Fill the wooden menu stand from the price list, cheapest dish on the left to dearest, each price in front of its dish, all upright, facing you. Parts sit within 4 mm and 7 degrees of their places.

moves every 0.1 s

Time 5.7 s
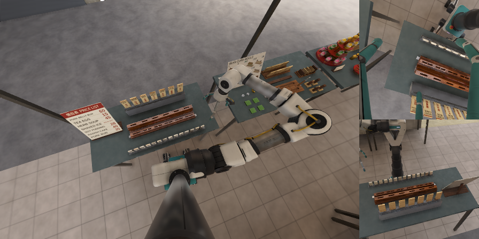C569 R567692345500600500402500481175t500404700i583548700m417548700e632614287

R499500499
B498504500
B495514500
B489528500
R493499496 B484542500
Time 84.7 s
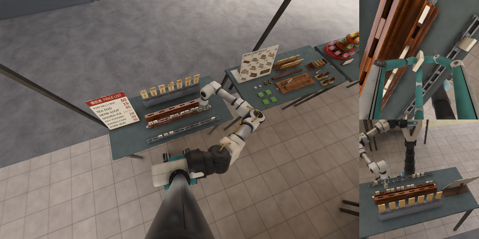C569 R558760377500600500532500405014t500488700i512507700m488507700e621676315

R527513537
R511514530
R500511519
hold
R498502503
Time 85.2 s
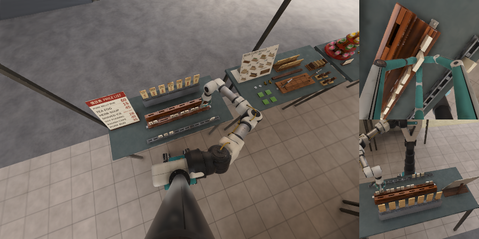C569 R564764387500600500532500405014t500488700i512507700m488507700e618678318

hold
hold
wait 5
R499501498500499500500
R500504498
R500508498
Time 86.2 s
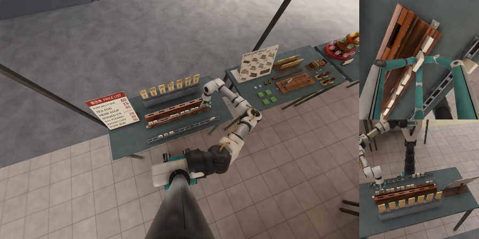C569 R564765388500600500533500406014t500488700i512507700m488507700e618678318

R500511499
R499513499
R499513499
hold
R499505499
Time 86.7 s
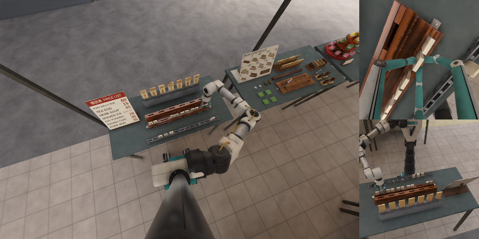C569 R564769388500600500533500406014t500488700i512507700m488507700e617680318

hold
hold
hold
R499502499t500503499i500499500m501500500
R499503499t500501500i500499500m501500500
Rt500499500i501500500m499500500
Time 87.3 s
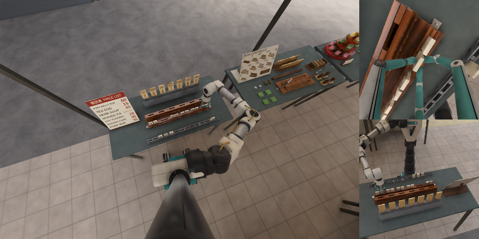C569 R564770388500600500533500406015t500488700i512508700m488508700e617680318

Rt500499500i501500500
Rt500498500i502501500m498500500
R499499498t500498500i502501500m497501500
R499492498t500494500i505503500m495503500
R500484497t500489500i509505500m491505500
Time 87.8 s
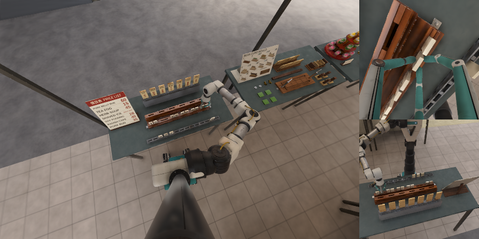C569 R564770388500600500533500406022t500484700i515509700m484509700e617680318

R505474492t500490500
R511470484
R522474470
R531482456i500500499
R538492447
